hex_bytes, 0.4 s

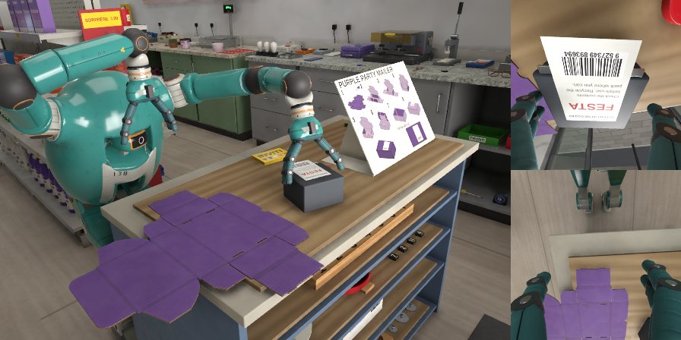R -308 323 1021, 0 100 0, 72 0 69, 126, tips 0 -75 146, 12 74 147, -12 74 147. L 133 427 925, 16 93 -34, 92 -1 40, 126, tips 0 82 141, 12 -81 142, -12 -81 142. Base. Camera 513, -2 41 91, 100 5 0

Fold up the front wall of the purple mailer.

8008008008008008000008008008008008008008008008007218005CC800800800000800800800800800800800800800800800800
